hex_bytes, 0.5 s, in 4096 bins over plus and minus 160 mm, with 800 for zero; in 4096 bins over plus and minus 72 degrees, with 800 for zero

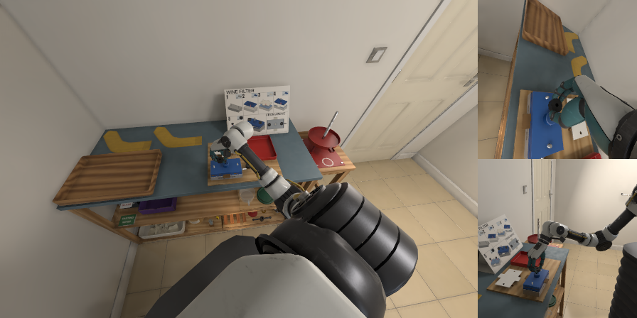R -92 596 497, 0 100 0, -93 0 37, 23, tips 14 28 124, 24 66 125, 6 67 125, -10 43 56, -22 42 51. Base. Head -41 50. Camera 1539, 0 77 64, 100 0 0

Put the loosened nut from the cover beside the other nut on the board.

73F5808288047FDA1BE93800800800800800800800800800800800800800800800800800800800800
